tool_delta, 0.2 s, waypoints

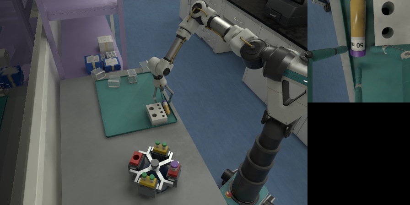R 75 1029 1173, 20 98 3, -93 17 33, 56, tips 0 -35 199, 30 17 200, -30 17 199. Base. Camera 1054, 1 66 75, 100 -1 0

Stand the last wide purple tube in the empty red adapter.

R500500501500500500497t500502500i497498500m502499500 B500500500
